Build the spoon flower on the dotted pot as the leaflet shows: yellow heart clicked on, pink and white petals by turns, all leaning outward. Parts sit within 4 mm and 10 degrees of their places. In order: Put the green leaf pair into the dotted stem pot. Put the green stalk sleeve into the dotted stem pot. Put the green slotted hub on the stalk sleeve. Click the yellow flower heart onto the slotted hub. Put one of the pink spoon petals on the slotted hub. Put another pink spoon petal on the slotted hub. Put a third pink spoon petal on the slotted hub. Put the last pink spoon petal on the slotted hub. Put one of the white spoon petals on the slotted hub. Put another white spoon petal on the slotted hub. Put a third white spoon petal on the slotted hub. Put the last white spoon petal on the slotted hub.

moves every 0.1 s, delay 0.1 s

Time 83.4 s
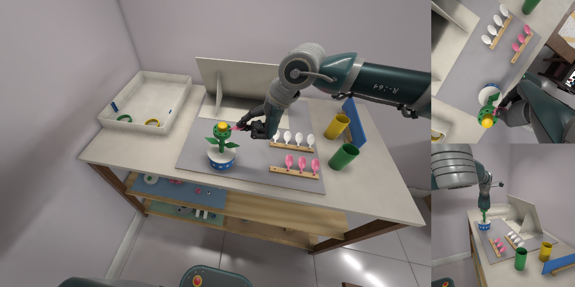C550 R520588337423559524556581481000t517539625i517554626m506545562r490543556l478542551e601532275

Rt502512496
hold
Rt501509497i501490496
Rt500503499i500497499
Rt500499500i500501500
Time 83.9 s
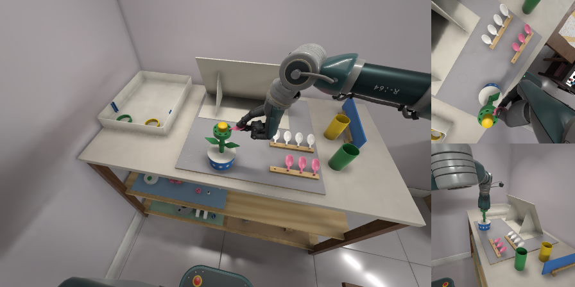C550 R520588337423559524556581481000t516538625i517554626m506545562r490543556l478542551e601532275

Rt501499500
Rt501498500i500502500
Rt501498500i500502500
Rt500495500i499507500m500500502r500499501l500499501
Rt499493500i499509500r500500503
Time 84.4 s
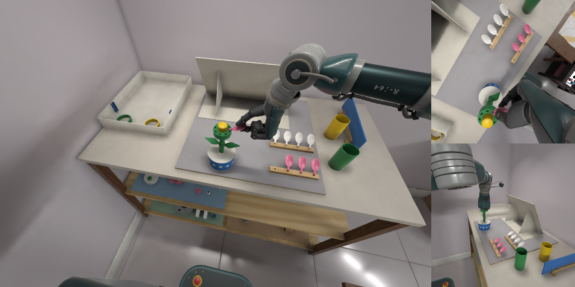C550 R520588337423559524556581481001t517535625i517557626m506545563r490543556l478542551e601532275

Rm500499505r500499504l501498505
Rt499497500i499503500m500498508r500497504l501499504
Ri499500499m500500505r500498505
Rm500501504r500499505l501499503
Rt499500500m500499503
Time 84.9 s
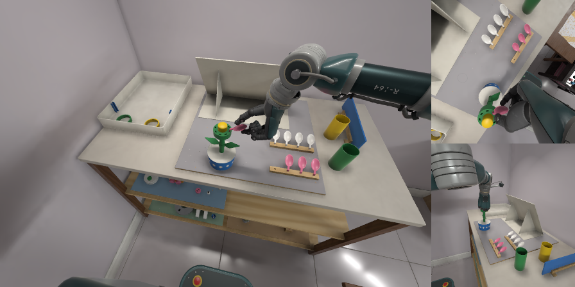C550 R520588337423559524556581481010t516529625i515564625m506544570r490540563l479540556e601532275

Rm500499503l500499502
R500498499m500500502r500500501l500500502
R506493497
R513487495
R521480495500496500500e511494484
R525479497500491500500
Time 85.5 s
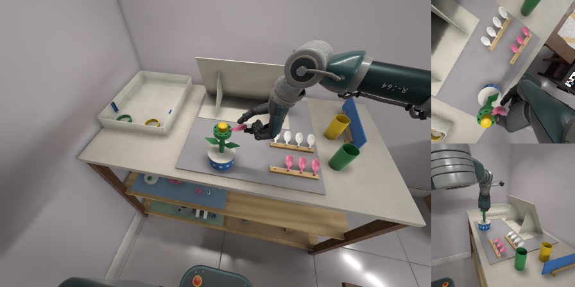C550 R523585336423559524556581481010t515529625i515564625m506544574r490540566l479539559e604530271

R526493501500483500500
R524512505500476500500
R524524508500472500500
R523526508501471500500
R522526507501470500500
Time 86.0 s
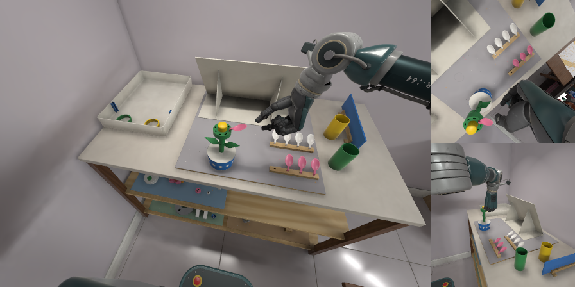C550 R537587337419559495559581502010t515529625i515564625m506544574r490540566l479539559e606537270

R522525507501470500500e494514511
R522525508501471500500e491512514
R521525508501471500500
R521525507501471500500
R520525506501471500500
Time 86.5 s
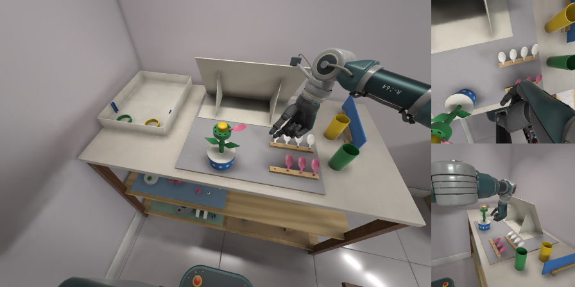C550 R548599339430559460551581528010t515529625i515564625m506544574r490540566l479539559e603542275

R521525506501471500500
R520525506501470500500
R520525506500470500500
R519525505500471500500
R518526505501473500500
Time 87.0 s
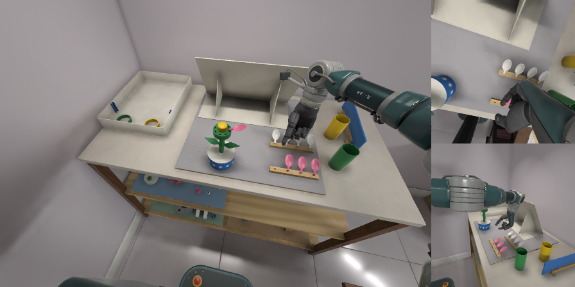C551 R561613341461558428528581551010t515529625i515564625m506544574r490540566l479539559e594551285

R516526503501477500500
R510525502501485500500
R504522500500492500500
R500513499
hold
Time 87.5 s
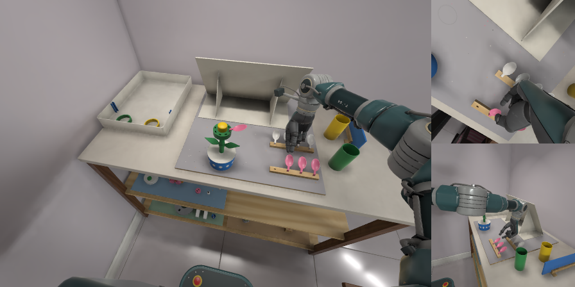C551 R568625342483558420511582557010t515529625i515564625m506544574r490540566l479539559e589557288

hold
hold
hold
R498503492501501499500
R497507484
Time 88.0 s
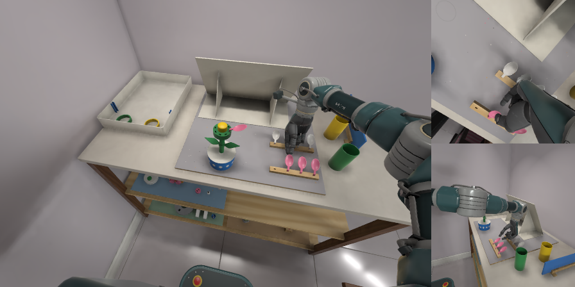C551 R568626341483558421512581557010t515529625i515564625m506544574r490540566l479539559e590557287

R497509481
R497508485e508499493
R497505492e503500497
hold
hold
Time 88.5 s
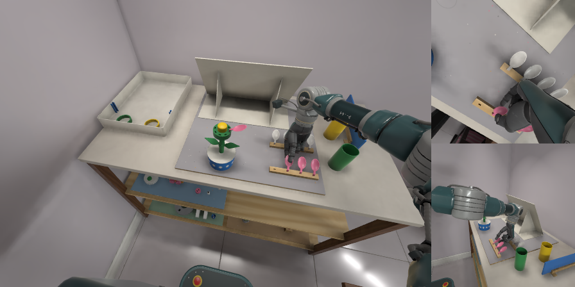C550 R567629336483559421512581558010t515529625i515564625m506544574r490540566l479539559e594557284

hold
Rt500504499i500498500
Rt500506499i500496500
Rt500505500
Rt500503500i500496500
Rt500503500i500496500
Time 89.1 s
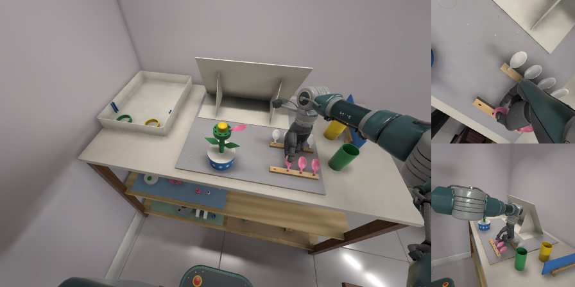C551 R567629336483559421512581557002t515535624i516560625m506544574r490540566l479539559e595557284

Rt500504500i501496500
Rt500504500i501495500
Rt500504500i501495500
Rt500499500i500495500
Rt500503499i500498499
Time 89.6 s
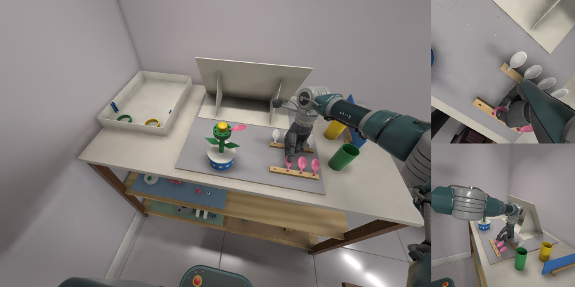C551 R567629336483559421512581558000t515537625i516555626m506544574r490540566l479539559e594557284

Rt501508497i501494497m500500498r500500499l500501499
Rt501513496i501491496m500500497r500500497l501500497
Rt501512496i502490496m500500497l501500497
R499499499m500500497r500500497l501500497
Rm500500497r500500497
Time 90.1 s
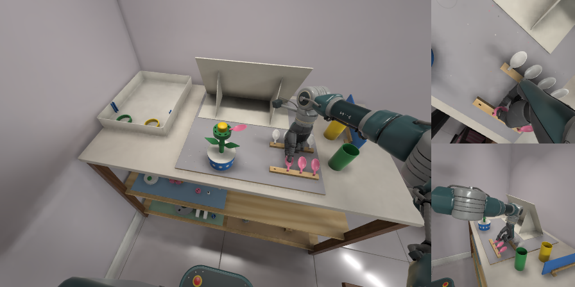C550 R567629336483559421512581557000t515539624i517554625m506544570r490540563l479539556e595557284

Rm500500497r500500497l500500498
Rm500500497r500500497l500500498
hold
R499494499m500500497r500501497l500501498
R499486499
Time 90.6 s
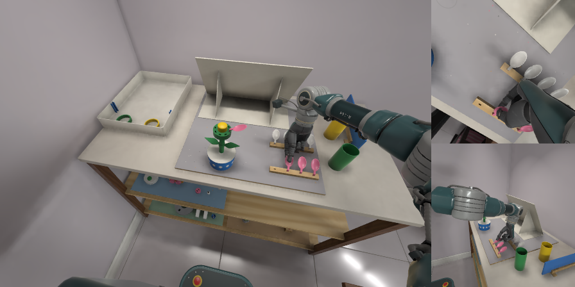C551 R567629336483559421513581557000t515539624i517554625m506544566r491540558l479540553e595557284

R495475502m500500497
R488468507500501501500m500501498r499501499l500501499
R479463513501501502500
R471463518501502502500
R466463521501502503500r500502499l500501499
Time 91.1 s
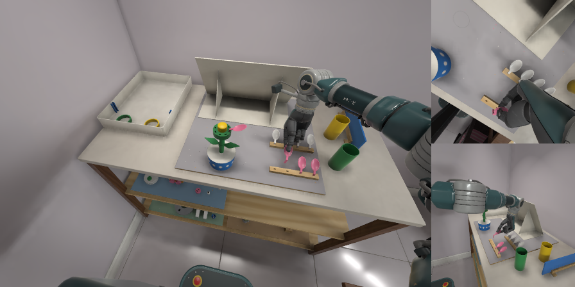C551 R562615340481559422512580558000t515539624i517554625m507545563r490541557l478541551e593552285

R465464523501502503500
R465464523501502504500
R464465522501503503500
R464464522501503503500
R464464523502502503500
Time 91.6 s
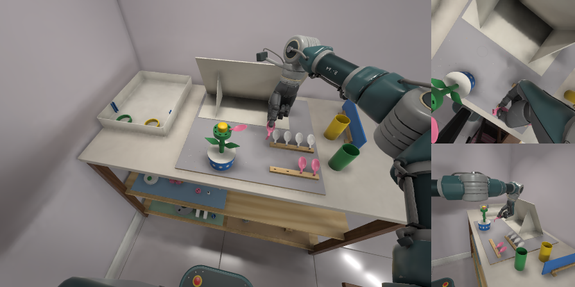C551 R543596353473560424510580559000t515539624i517554625m507545563r490543556l478542551e577544296

R464464521502502504500
R463465519502503503500
R460468511501503503500
R456473500501503503500
R457484488501502503500e498491498
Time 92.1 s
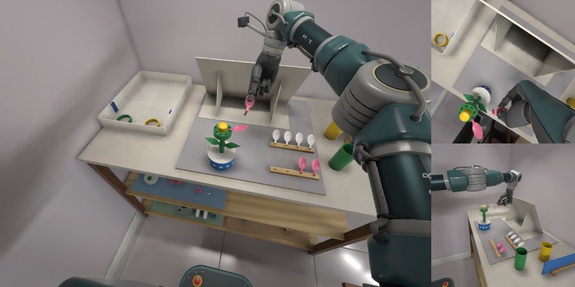C551 R523579361467560427508579561000t515539624i517554625m507545563r490543556l478542551e560538301

R463496478501502503500
R474508477t503511496
R486516485
R494516494
hold
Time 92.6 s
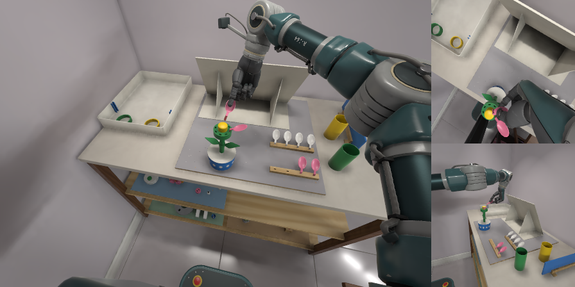C551 R512582354464559428507579561000t515539624i517554625m507545563r490543556l478542551e566539300

R499502499501500500500
hold
hold
hold
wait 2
R499502499500504495500
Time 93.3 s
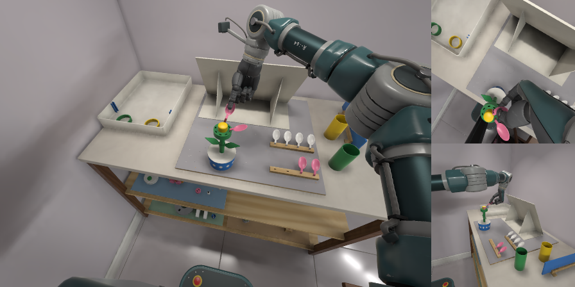C551 R512583354464560429507578562000t515539624i517554625m507545563r490543556l478542551e567539299

R499503499500507491500
R498503499
R499502499500502497500
R500502499
R500502499
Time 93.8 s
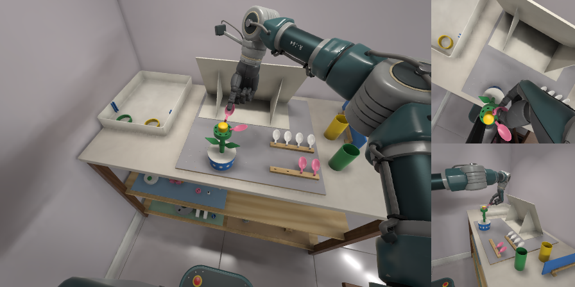C551 R512585354464563431517577561000t515539624i517554625m507545563r490543556l478542551e566538300

hold
hold
R498500499499500498500
R498500499499500496500
R496500500498500493500
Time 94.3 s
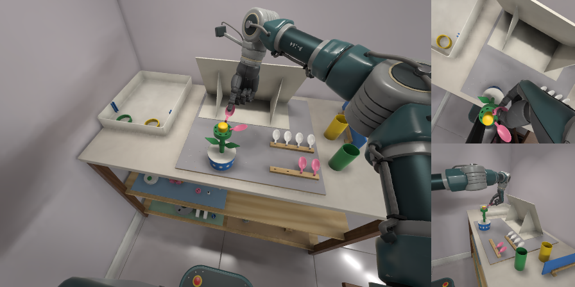C551 R512585354465562430518578560000t515539624i517554625m507545563r490543556l478542551e564538300

R495501500497500492500
R494502500497500491500
R495502500498500492500
R497501499499499495500
hold
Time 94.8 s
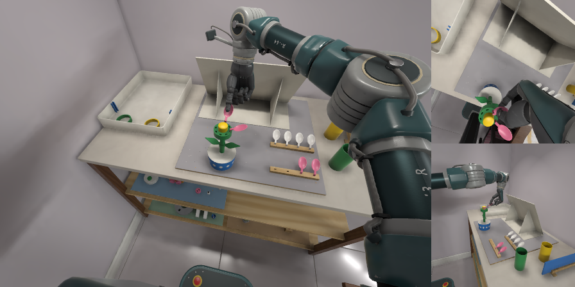C551 R511586355473564428528577557000t515539624i517554625m507545563r490543556l478542551e556536302

hold
hold
hold
R498501500499500500500
R497503501497500499500
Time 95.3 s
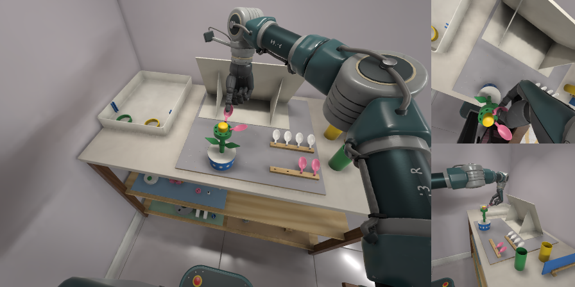C551 R511586355474563427528577557000t515539624i517554625m507545563r490543556l478542551e556537302

R497505501497500499500
R498505500498500500500
R500503499
hold
hold
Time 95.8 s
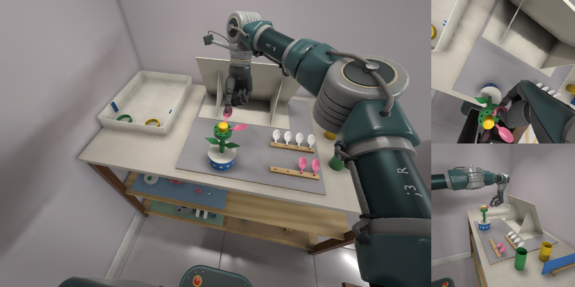C551 R511588355474561425528579554000t515539624i517554625m507545563r490543556l478542551e553538303

hold
Rt502508498i501492497
Rt500503499i500497499
Rt500499500i500501500
Ri500501500
Rt500499500i500502500
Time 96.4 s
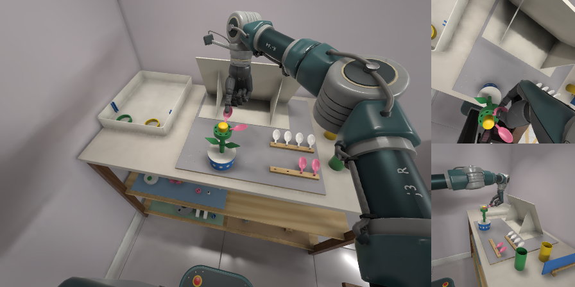C551 R511588355474561425528579554000t515538624i517555625m507545563r490543556l478542551e553538303

Rt501498500i500502500
Rt500494500i499506500m500500502r500499501l500499501
Rt500493500i499507500m500501504r500499502
Rm500499506r500498506l501498505
Ri499503500m500499503r500499504l501499504
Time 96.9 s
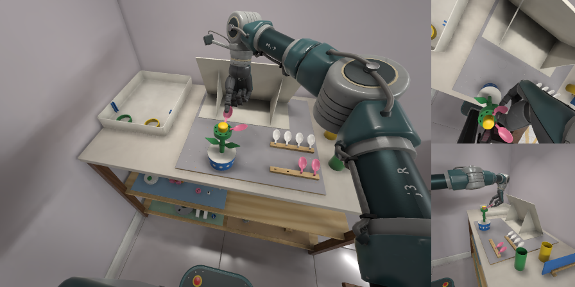C551 R511588355474561425528579554008t515531624i516562625m507545566r490542557l478541552e553538303

Rm500498505l501499506
Rr500500502
R500498500m500499504l500499503
R501493506r500500502
R504487512m500501502r500500502l500500501
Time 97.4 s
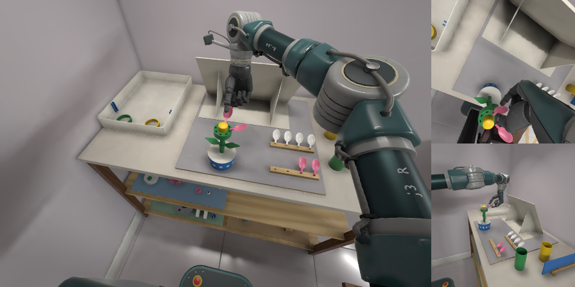C551 R511587356474561425528579554009t515530624i515564625m507543573r490541563l479539559e551538303

R510481515r500500502
R517480513500499500500r500500502
R525493503500498501500
R529509492
R535520486500498501500
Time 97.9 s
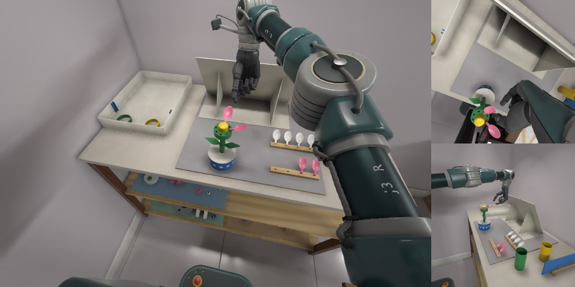C551 R518580362475561425527579555009t515530624i515564625m507544574r490541565l478539559e544537304

R539524484500497501500
R542527483500496501500
R544528483500496501500
R544529483500497502500
R544529483500497502500e536511485
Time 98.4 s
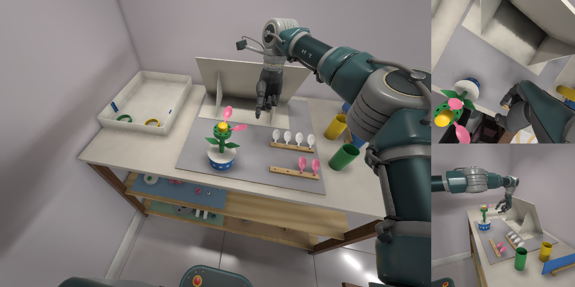C551 R540594353478560423522580556009t515530624i515564625m507544574r490541565l478539559e574542297

R544529483500496502500
R544529483500496501500
R545529484500497501500
R545529484501497501500
R544529484501496501500
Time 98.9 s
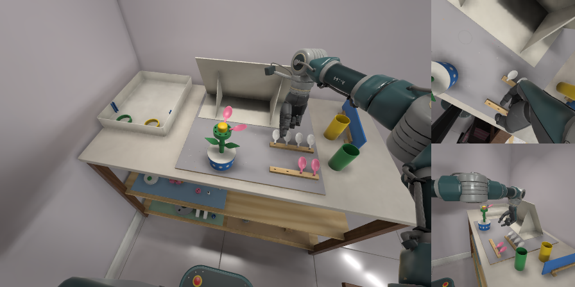C551 R563610345480559422517581557009t515530624i515564625m507544574r490541565l478539559e589549289

R539529485500496501500
R531527488
R518525492500499501500
R507520496
R501512498
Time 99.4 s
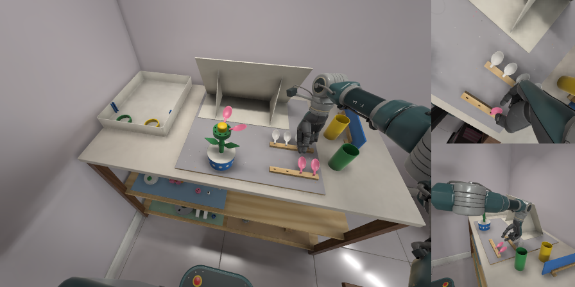C551 R578624339483559421512581557009t515530624i515564625m507544574r490541565l478539559e594555284

hold
hold
hold
hold
R498503492
R497507486500500499500
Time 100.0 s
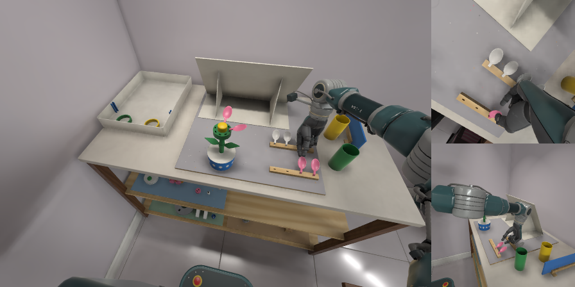C551 R579626339483559421512581558009t515530624i515564625m507544574r490541565l478539559e594556284

R497509483
R496507486
R497504491
hold
hold
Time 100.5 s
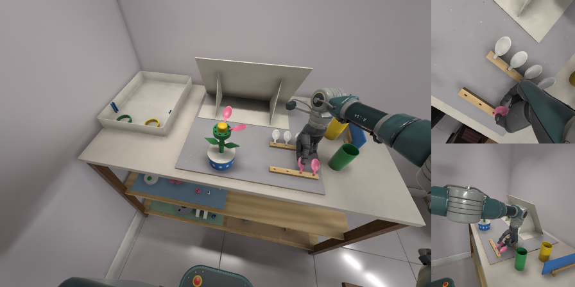C551 R578629333483559421513581557009t515530624i515564625m507544574r490541565l478539559e599557280

hold
Rt500504500i501495500
hold
Rt500504500i501495500
Rt500504500i500495500
Rt500504500i500495500
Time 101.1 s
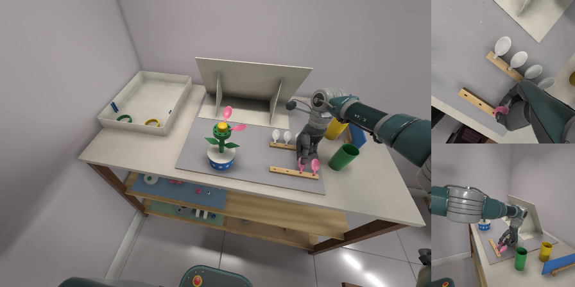C551 R578629333483559421513581557001t515535624i516558626m507544574r490541565l478539559e599557280

Rt500504500i500495500
Rt500504500i501495500
Rt499500500i501497500
Rt500504498i501494497m500500499
Rt501509497i502491496m500500497r500500497l501500497
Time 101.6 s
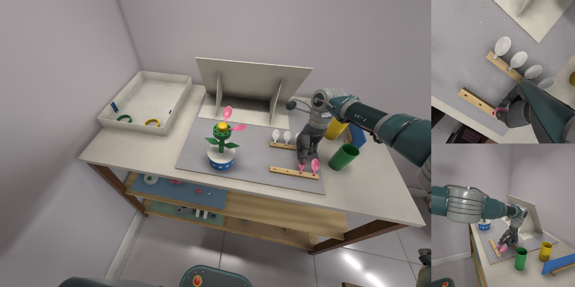C551 R578629333483559421513581558000t515536625i517552626m507544574r490541565l478539559e599557280

Rt501513496i501491496
Rt502514495i501494496m500500497r500500497
Rt502513496i501494497m500500497r500500497l501500498
Rt502513496m500500497l501500498
Rt502510497i502490496m500500497r500500497l500500498
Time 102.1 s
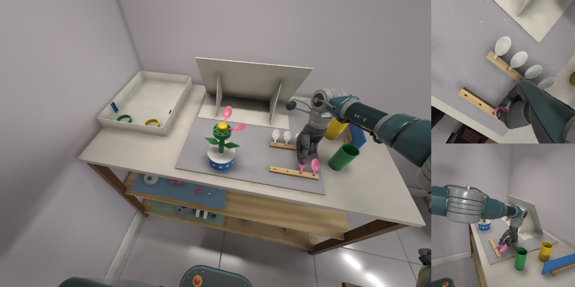C550 R578629333483559421513581557000t515538624i517553626m507544569r490541561l479539556e599557280

Rm500500497l500500498
Rm500500497r500501497l500500498
R499498499
R499489499m500500497l500501498
R498479500500501500500r499501498
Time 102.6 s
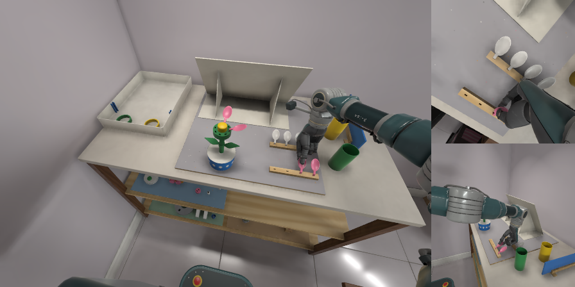C551 R578629333483559421513581557000t516538624i517553626m507544565r491541557l479539553e599557280

R495473500500508500500
R491473499500516499500e506485495
R488476499500523499500m500501499r500501499l500501500
R485480500499527499500
R484483500499529499500
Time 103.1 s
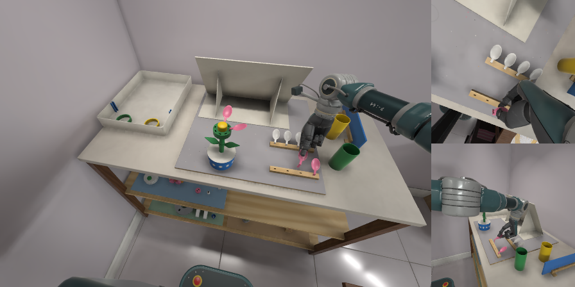C550 R574616334466559427527580553000t516538624i517553626m507545563r490542556l478541551e601550277

R483484499499530499500
R484483498499530499500
R484483498499530499500
R483484499499529499500
R482484498499529499500
